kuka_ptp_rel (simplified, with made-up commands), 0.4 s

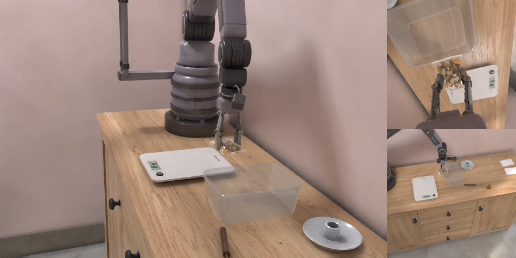R joints 11 49 100 0 31 -10, 450 -84 125, -1 0 -100, -1 -100 0, 34. Camera 1206 -449 444, -89 33 -33, 34 94 4

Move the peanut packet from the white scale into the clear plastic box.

PTP_REL {A1 -2.62, A2 7.11, A3 -16.61, A4 -0.12, A5 9.34, A6 2.47}
GRIP(33.6)
